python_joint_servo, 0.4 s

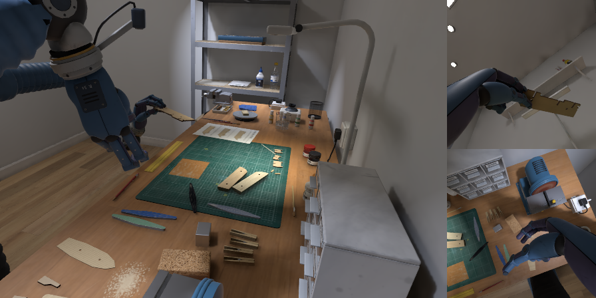R joints 99 24 -63 90 -94 98 -53, 781 57 313, -15 74 -66, 49 -53 -70, 66, tips 15 1 143, 23 82 142, 6 82 142, -9 32 71. L joints 86 93 -107 124 -91 -83 155, 596 521 220, 95 -11 29, 29 -4 -96, 0, tips 15 -37 144, 23 -52 142, 6 -51 142, -9 -36 58. Torso joints 222. Camera 1058 -362 499, -23 89 -40, 96 27 4
right.servo_j([1.723, 0.418, -1.092, 1.562, -1.637, 1.714, -0.929])
right.gripper.move(0.066)
right.move_thumb(0.015, 0.001, 0.143)
right.move_index(0.023, 0.082, 0.142)
right.move_middle(0.006, 0.082, 0.142)
right.move_ring(-0.009, 0.032, 0.071)
left.servo_j([1.505, 1.625, -1.865, 2.165, -1.593, -1.442, 2.699])
left.gripper.move(0.000)
left.move_thumb(0.015, -0.037, 0.144)
left.move_index(0.023, -0.052, 0.142)
left.move_middle(0.006, -0.051, 0.142)
left.move_ring(-0.009, -0.036, 0.058)
torso.move(0.222)

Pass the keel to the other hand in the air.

right.servo_j([1.660, 0.404, -1.054, 1.594, -1.605, 1.644, -0.658])
right.gripper.move(0.054)
right.move_thumb(0.015, 0.006, 0.143)
right.move_index(0.023, 0.075, 0.142)
right.move_middle(0.006, 0.075, 0.142)
left.servo_j([1.504, 1.498, -1.797, 2.211, -1.557, -1.380, 2.614])
left.move_thumb(0.019, -0.072, 0.136)
left.move_index(0.020, -0.033, 0.133)
left.move_middle(0.005, -0.034, 0.132)
left.move_ring(-0.009, -0.035, 0.058)
